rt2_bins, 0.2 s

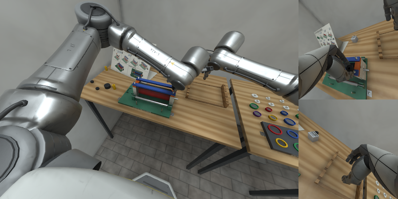R 758 -98 183, 0 0 -100, 100 0 0, 50, tips 13 18 134, 25 84 135, 6 84 135, -11 84 131. L 591 52 168, 0 0 -100, -82 -57 0, 10, tips 16 -32 134, 17 -68 135, 7 -48 68, -11 -47 60. Base. Camera 131 28 542, 63 24 -73, 35 -94 0

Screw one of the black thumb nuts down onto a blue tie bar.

0 128 128 128 128 128 128 133 128 128 128 128 128 128 128 128 128 128 128 128 127 127 124 127 130 126 255 128 128 128 128 128 128 128 128 128 128 128 128 128 128 128
